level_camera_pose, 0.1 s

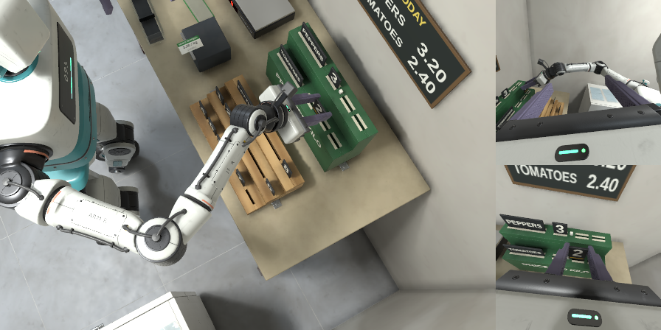R 194 1059 440, 69 62 37, 47 0 -88, 44. L -199 796 558, 42 20 -88, -81 -35 -47, 128. Base. Camera 1312, 1 96 27, 100 -2 0
R549765360569562537547500412044 L450699390542520412419465453128 B500500500

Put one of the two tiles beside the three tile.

R559761364570561537547500412033
